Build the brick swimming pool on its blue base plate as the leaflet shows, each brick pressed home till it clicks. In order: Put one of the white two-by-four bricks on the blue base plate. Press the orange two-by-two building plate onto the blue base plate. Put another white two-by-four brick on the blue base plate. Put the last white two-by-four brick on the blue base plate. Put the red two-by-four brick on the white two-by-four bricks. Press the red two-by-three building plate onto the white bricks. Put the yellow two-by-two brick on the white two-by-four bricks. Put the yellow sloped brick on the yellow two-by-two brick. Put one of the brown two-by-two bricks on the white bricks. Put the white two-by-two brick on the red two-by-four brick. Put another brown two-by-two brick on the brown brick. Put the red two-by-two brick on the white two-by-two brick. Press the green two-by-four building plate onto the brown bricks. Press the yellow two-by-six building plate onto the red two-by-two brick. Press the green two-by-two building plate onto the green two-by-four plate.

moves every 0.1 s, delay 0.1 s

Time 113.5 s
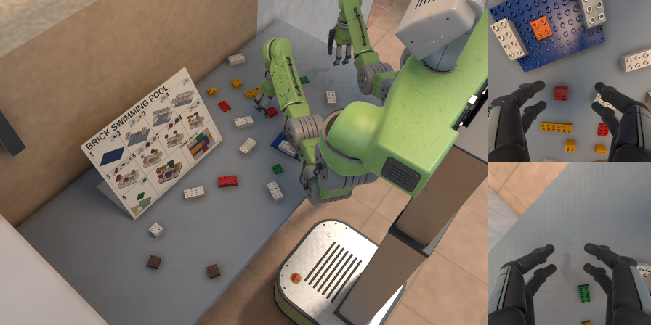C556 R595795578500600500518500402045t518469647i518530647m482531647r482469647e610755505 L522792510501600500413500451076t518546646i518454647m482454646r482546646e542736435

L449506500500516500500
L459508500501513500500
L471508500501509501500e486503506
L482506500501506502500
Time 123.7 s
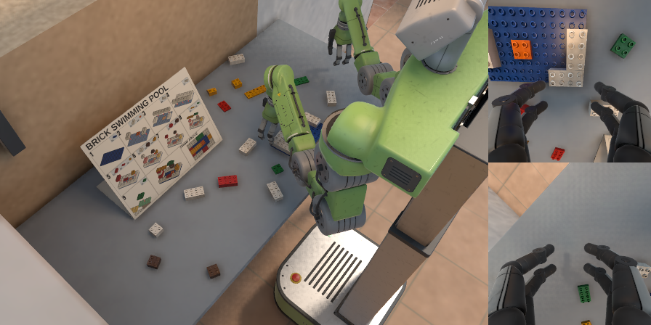C556 R595795578500600500518500402045t518469647i518530647m482531647r482469647e610755505 L525796486500600500443500418075t518546646i518455647m482455646r482545647e546744412

L457495489500501500500i500499500
L461501490500502500500
L468504491
L478505493
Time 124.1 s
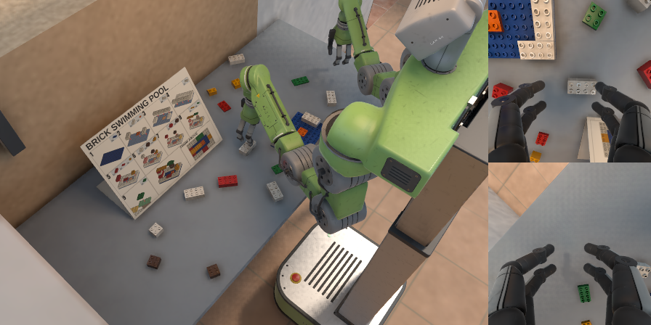C556 R595795578500600500518500402045t518469647i518530647m482531647r482469647e610755505 L507795482501600500441501419077t518547646i518454647m482454646r482546647e540744413

L487504495
L494502497
hold
hold
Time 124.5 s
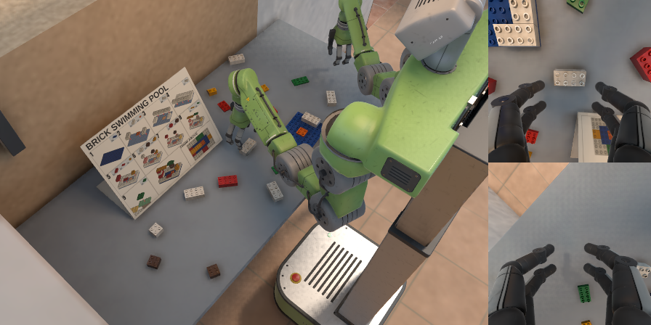C556 R595795578500600500518500402045t518469647i518530647m482531647r482469647e610755505 L502796481501600500441500419077t518547646i518454647m482454646r482546647e538744413

hold
L500509499
L500519499
L500521499
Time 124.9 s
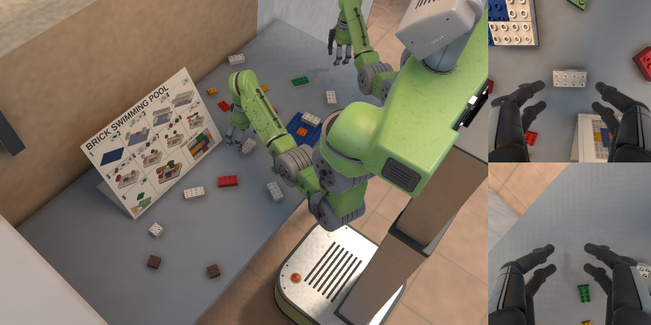C556 R595795578500600500518500402045t518469647i518530647m482531647r482469647e610755505 L502801481500600500441500419077t518547646i518454647m482454646r482546647e538746413

L500519499
L501514498
L501508498
hold
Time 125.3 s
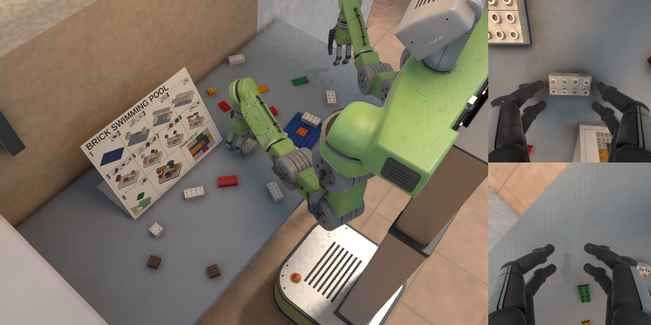C556 R595795578500600500518500402045t518469647i518530647m482531647r482469647e610755505 L502807481500600500441500419077t518547646i518454647m482454646r482546647e539749413

L500501499
L500500499
Lt500494500i500506500m500506500r500495500
Lt500488500i500511500m500512500r500489500
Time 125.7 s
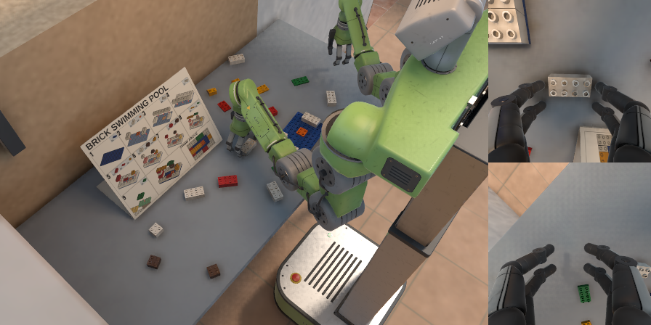C556 R595795578500600500518500402045t518469647i518530647m482531647r482469647e610755505 L502807481500600500441500419075t518546646i518454647m482454646r482545647e539749413

Lt500488500i500512500m500512500r500488500
Lt500488500i500512500m500512500r500488500
Lt500501500i500499500m500512500r500488500
Lm500512500r500488500
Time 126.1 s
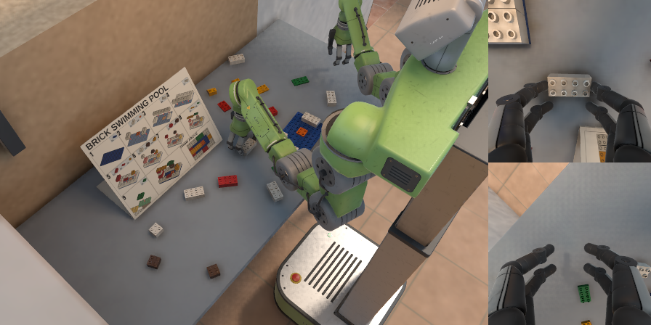C556 R595795578500600500518500402045t518469647i518530647m482531647r482469647e610755505 L502807481500600500441500419060t518537647i518461647m482469646r482531647e539749413

Lt500498499i500502499m500501500r500499499
Lt500491499i500512499m500505499r500494498
Lt500485497i500520496m500511496r500488495
Lt500482497i500525495m500518494r500482494
